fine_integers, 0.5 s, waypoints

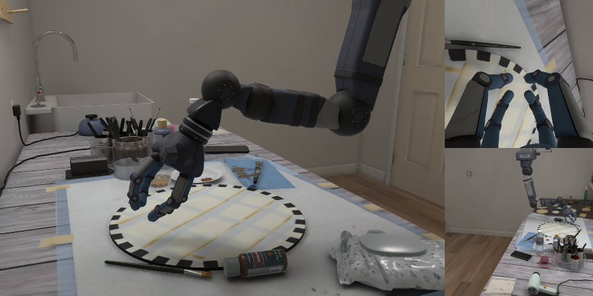R 468 -24 839, 55 -3 -84, 24 -95 18, 34, tips 0 -25 147, 25 0 146, 0 25 147, -25 0 147. Base. Camera 555 649 1117, -31 -92 -24, -95 32 0
46783,-2432,83873,28760,4288,8544,3414,0,-2515,14674,2484,4,14642,40,2499,14676,-2466,-26,14656,0,0,0

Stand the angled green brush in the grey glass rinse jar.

50239,3775,82880,30092,3496,7387,3449,0,-2510,14700,2462,4,14663,39,2531,14687,-2473,-25,14678,1,-15,0
